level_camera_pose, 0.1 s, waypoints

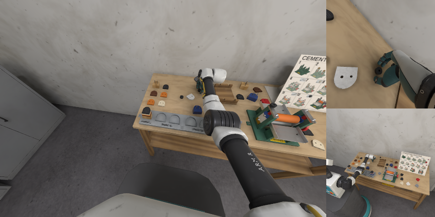R 260 561 591, 0 100 0, -8 0 100, 41, tips 15 19 124, 24 74 126, 6 74 125, -10 40 66, -22 39 60. Base. Camera 578, -1 80 60, 100 2 0
R565640398500600500492500600041t500500500i500500500m500500500r500500500l500500500 B500500500

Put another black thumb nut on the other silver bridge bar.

R565640398500600500492500600037t500506500i500494500m500494500
